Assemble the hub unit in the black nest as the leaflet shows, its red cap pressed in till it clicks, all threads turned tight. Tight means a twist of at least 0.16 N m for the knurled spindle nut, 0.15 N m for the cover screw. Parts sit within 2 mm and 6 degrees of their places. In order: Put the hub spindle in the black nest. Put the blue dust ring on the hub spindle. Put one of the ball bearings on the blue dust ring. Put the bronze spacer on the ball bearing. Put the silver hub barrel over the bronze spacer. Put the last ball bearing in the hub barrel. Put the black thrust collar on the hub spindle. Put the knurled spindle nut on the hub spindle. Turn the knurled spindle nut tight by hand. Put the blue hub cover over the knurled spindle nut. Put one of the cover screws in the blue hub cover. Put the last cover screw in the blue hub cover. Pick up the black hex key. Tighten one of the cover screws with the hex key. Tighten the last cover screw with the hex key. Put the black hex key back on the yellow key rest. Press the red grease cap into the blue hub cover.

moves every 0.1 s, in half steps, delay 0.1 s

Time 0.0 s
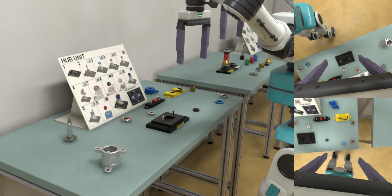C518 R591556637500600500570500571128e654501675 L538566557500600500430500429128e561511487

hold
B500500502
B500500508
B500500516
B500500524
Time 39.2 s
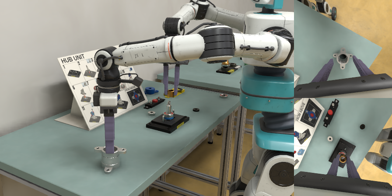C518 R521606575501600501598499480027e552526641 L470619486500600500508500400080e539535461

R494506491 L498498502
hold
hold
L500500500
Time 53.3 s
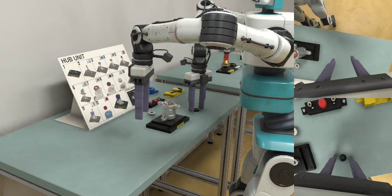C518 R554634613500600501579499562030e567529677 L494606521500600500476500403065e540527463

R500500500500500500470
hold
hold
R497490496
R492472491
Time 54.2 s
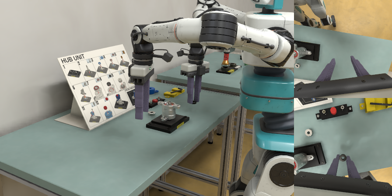C518 R546619604500600501579499562029e565522670 L494606521500600500476500403065e540527463

R433436420e467476425
R428448414e467482417
R425462409
R424476407
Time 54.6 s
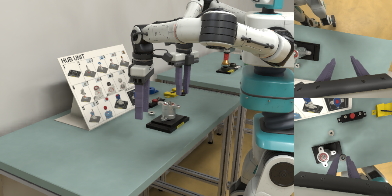C518 R530607586501600501579498562029e557519652 L494606521500600500476500403065e540527463

R438492423
R457510449
R476516474
hold
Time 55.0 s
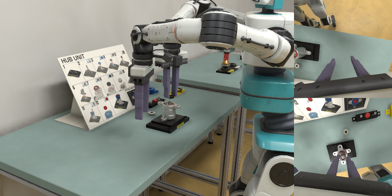C518 R520607573501600501579499562029e553523638 L494606521500600500476500403065e540527463

hold
R498502502
hold
hold
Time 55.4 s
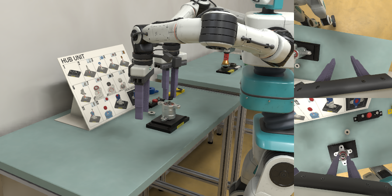C518 R520608573500600501579499562029e553524638 L494606521500600500476500403065e540527463

R500504502
R498512502
R498522502
R500526500
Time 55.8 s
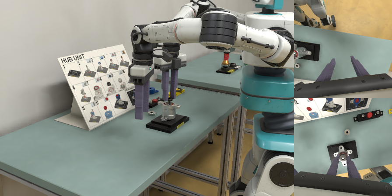C518 R520610574501600501579499562029e552525638 L494606521500600500476500403065e540527463

R500522500
R500512500
R500504500
hold
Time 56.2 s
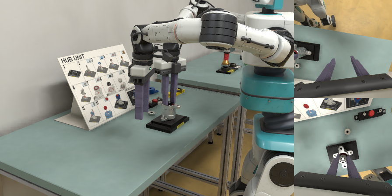C518 R520614574500600501579499562029e552527638 L494606521500600500476500403065e540527463

hold
R500500500500500500540 L500500500500500500490
R500500500500500500540
R500500500500500500540
R500500500500500500540
R500500500500500500530
hold
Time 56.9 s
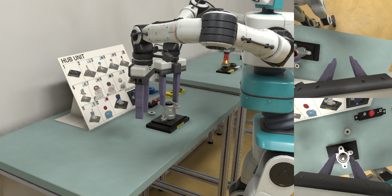C518 R520614574500600501579499562075e552527638 L494606521500600500476500403055e540527463

hold
hold
R498490502 L500502510
R499472506 L503506526
R495456527 L506512550500496500500
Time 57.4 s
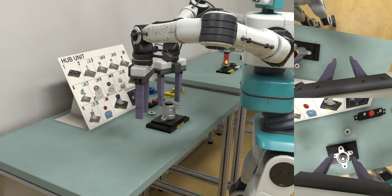C518 R520612574500600501579499562076e552525639 L494607522500600500476500403055e539527464

R489446565 L510520580500494500500e462490554
R480452596 L510522602500492500500e453490573
R478466613 L512520610500492500500e455492580
R478482616500502500500 L512520610502492500500e458498586
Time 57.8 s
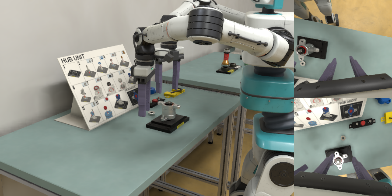C518 R517601590500600500579500562076e558521654 L496611541500600499481499402055e530525479

R479492620 L512520610502490500500e463502589
R477500621 L512520610502490500500e469504592
R477508621 L512522612502492502500
R477514619e534514557 L512526610500492502500
